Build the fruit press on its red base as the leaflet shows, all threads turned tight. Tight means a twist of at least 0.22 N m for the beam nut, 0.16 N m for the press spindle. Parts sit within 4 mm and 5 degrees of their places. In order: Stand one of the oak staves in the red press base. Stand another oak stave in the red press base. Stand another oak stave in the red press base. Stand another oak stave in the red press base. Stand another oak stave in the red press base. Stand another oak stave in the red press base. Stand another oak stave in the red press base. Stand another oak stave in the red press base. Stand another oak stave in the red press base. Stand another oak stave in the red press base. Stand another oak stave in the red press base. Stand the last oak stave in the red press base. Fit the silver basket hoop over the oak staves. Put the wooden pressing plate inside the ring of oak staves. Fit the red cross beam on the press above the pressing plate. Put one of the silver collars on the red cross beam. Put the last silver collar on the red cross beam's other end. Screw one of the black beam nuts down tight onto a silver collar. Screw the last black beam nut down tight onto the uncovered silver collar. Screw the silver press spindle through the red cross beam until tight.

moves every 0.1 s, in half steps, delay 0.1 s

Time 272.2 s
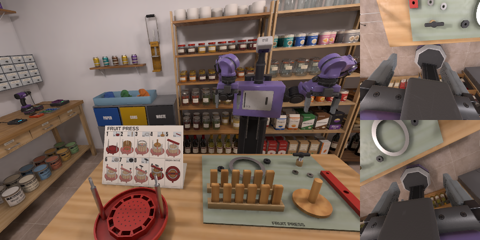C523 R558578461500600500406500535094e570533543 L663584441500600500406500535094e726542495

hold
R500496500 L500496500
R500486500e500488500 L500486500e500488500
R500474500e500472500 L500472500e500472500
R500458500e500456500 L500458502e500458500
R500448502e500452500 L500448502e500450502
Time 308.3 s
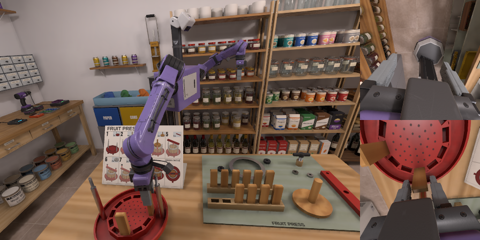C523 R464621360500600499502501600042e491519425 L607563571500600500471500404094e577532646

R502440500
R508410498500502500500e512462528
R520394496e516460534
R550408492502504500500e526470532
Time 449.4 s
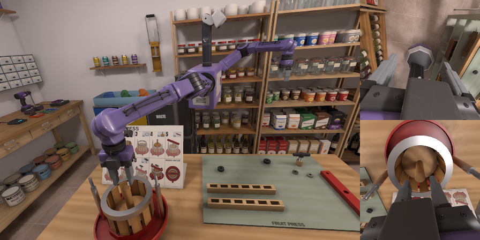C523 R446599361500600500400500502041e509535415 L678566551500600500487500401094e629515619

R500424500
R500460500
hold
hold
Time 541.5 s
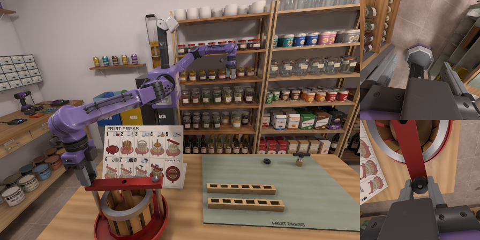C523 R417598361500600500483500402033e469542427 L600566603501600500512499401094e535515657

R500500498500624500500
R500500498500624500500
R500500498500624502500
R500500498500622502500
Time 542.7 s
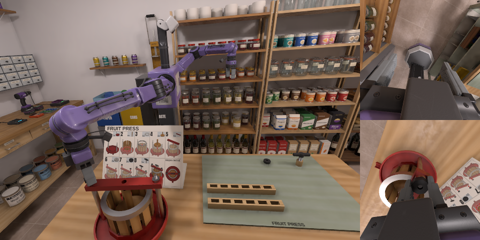C523 R417598361500600500447500585033e470540427 L600566603501600500512499401094e535515657

R498500498500622500500
R498500500500622500500
R498500500500624500500
R498500500500624500500
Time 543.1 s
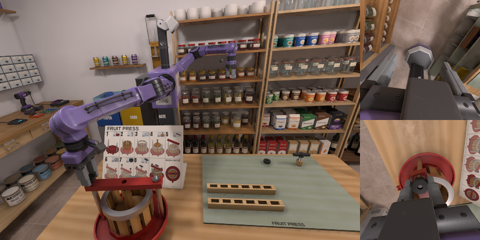C523 R417598361500600500524500597033e469539427 L600566603501600500512500401094e535515657

R498500500500620500500
R498500500500602500500
R498500500500578500500e498506498
R498500502500556500500
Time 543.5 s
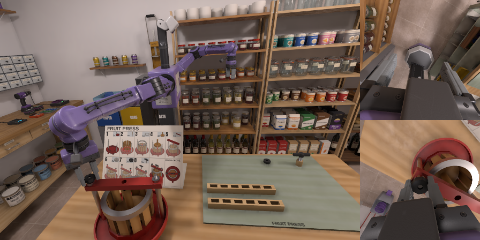C523 R417598361500600500582500557033e469539427 L600566603501600500512500401094e535515657

R498500502500540500500
R498500502500524500500
hold
hold
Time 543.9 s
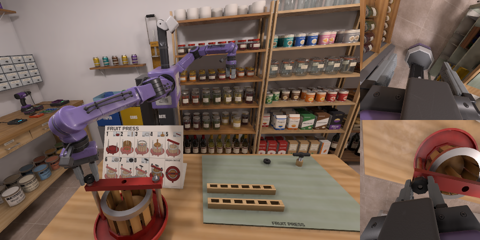C523 R417598361500600500592500538033e469539427 L600566603501600500512500401094e535515657

hold
R498500500500504500516
hold
hold
hold
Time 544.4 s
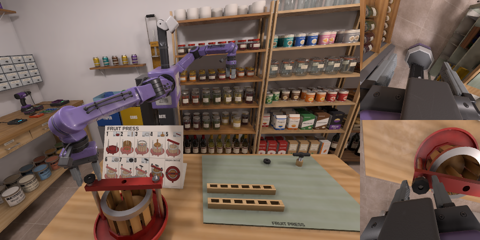C523 R417598361500600500593500537049e469539427 L600566603501600500512500401094e535515657

R502486500
R502466500
R500446502
R500440502
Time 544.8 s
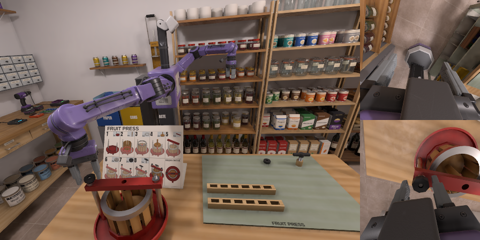C523 R417596361500600500593500536049e469538427 L600566602501600500512500401094e535515657

R500450502
R500472500
hold
hold
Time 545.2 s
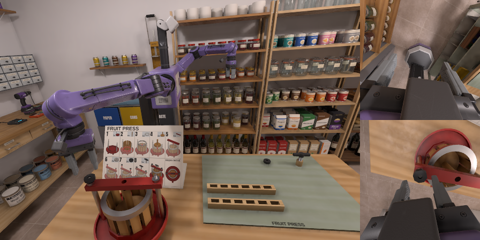C523 R417586361500600500593500536049e468535428 L600566603501600500512499401094e535515657

hold
hold
B503500498
B513500494
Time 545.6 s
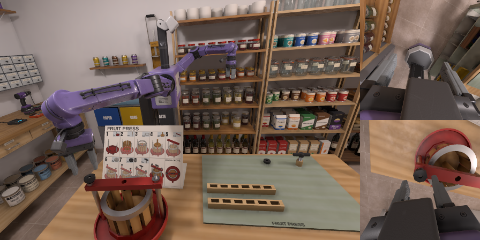C523 R417587361500600500593500536049e468535428 L600566603501600500512500401094e535515657

B527500487
B541499480
B551499474
R508500498 L512506496 B558498472
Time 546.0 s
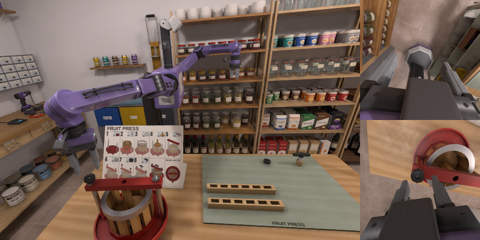C523 R419587362501600500594499533049e474535427 L610565597501600499509499400094e549515653

B562498471
B562498471
B557499474
B550499477
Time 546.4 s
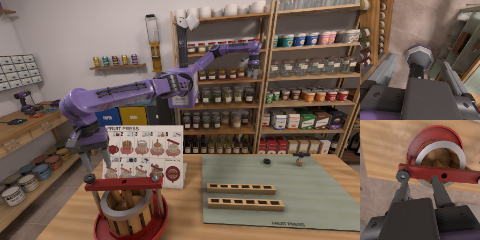C523 R429587363500600500597500525049e487536423 L640566580501600500501500400094e582515642

B539499482
R498498502 B526499487
R494500502 B512500495
hold
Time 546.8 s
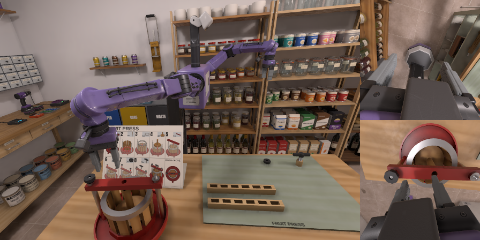C523 R436586362500600500598500519049e496535419 L659566567500600500495500400094e603515632

hold
L496498504
hold
hold
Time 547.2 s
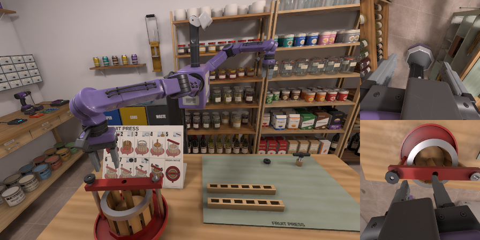C523 R435587363500600500598500519049e497535419 L657565568501600499495499400094e604515632

hold
hold
hold
R510478504500490500500
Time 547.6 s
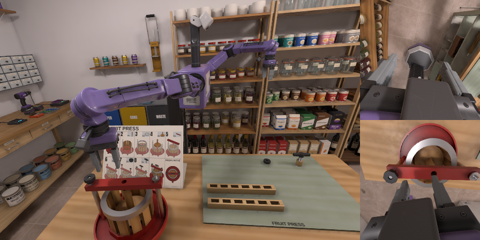C523 R436587362500600500598500520049e497535419 L658566568501600500495500400094e604515632

R528458508500478500500
R560462518500466500500
R588488528500460500500
R608520534500460500500
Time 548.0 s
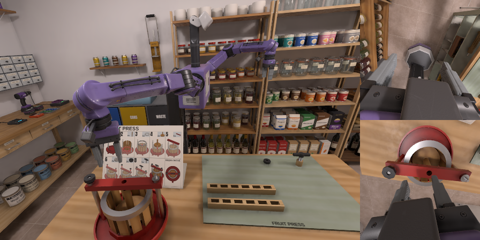C523 R440581364500600500595500531049e503531419 L658565568501600500495500400094e604515632

R616540536502462500500e630486510
R616552536502464500500e624498516
R614554536502466500500e614502522
R612554536502466498500e606502530
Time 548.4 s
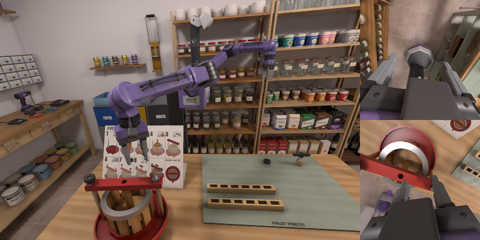C523 R460587370499600499584501554049e527527421 L658566568501600500495500400094e604515632

R612554538502466498500e598504536
R612552538502466498500e594508542
R614552536502466500500e590508548
R612552536502466500500e586510552
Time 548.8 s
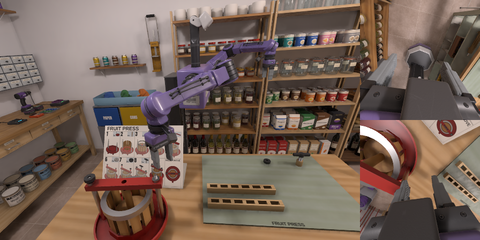C523 R481597377500600500571500571049e547528428 L658566568501600500495500400094e604515632

R612552536500466500500e580512556
R610552536500468498500e574514558
R612552534500468498503e568514562
R612552536502466498500e562514564
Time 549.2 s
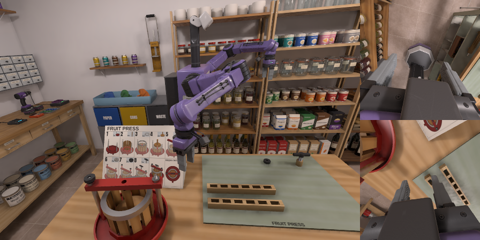C523 R502607384500600499553501585049e562530439 L658566568501600500495500400094e604515632

R612552536502466500500e556514566
R612552536502466500500e552518568
R610550534500466500503e548520570
R610550536500466498503e542522568
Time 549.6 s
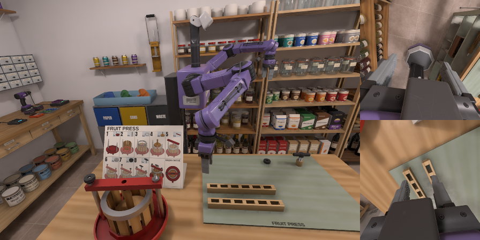C523 R523617391499600500534500594049e574533451 L658566568501600500495500400094e604515632

R610548538500466498500e536518568
R612548540500466498500e532518570
R612546542500466500500e528518572
R612544546500466500500e524518572
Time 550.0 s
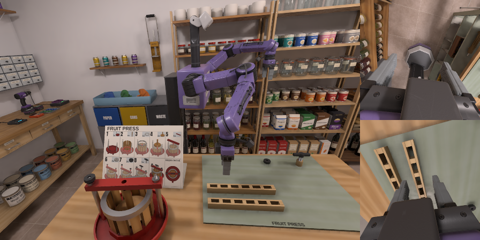C523 R544626398500600500512500599052e581537465 L658566568501600500495500400094e604515632

R610540548500466500500e520520572
R610536550500466498500e512504564
R610534554500466498500e504486552
R610528558502466498500e496462538
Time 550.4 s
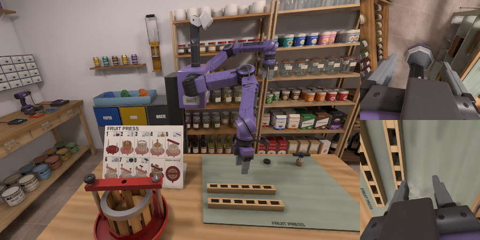C523 R565634407499600500490500599052e585540479 L658566568501600500495500400094e604515632

R608522564502466500500e492454530
R604514570500466500500e488448528
R604506574500464498500e488452530
R600502578500466498500e488460526
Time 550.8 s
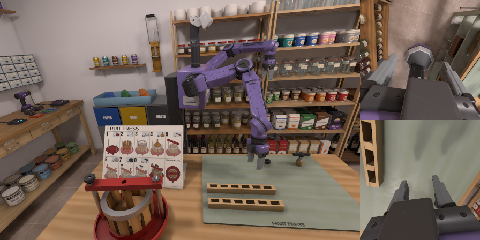C523 R585639419499600500468500595052e584533485 L658566568501600500495500400094e604515632

R598500578500466500500e488464520
R584506570500472500500e490474508
R566512554500478500500e494484496
R538512532502488498500
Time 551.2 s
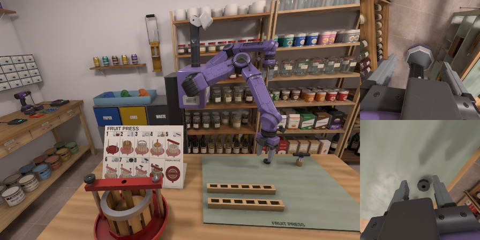C523 R603640434499600500448500585052e582526490 L658566568501600499495499400094e604515632

R516506512502494498500
hold
hold
hold
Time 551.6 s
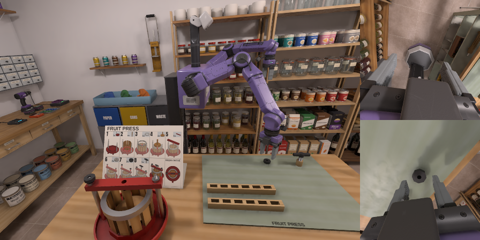C523 R608641438500600500443500582052e581525489 L658566568501600499495500400094e604515632

R500502500500494500500
R502504498500488500500e498498490
R502506498500482500500e498496484
R502508498498484500500e496492480
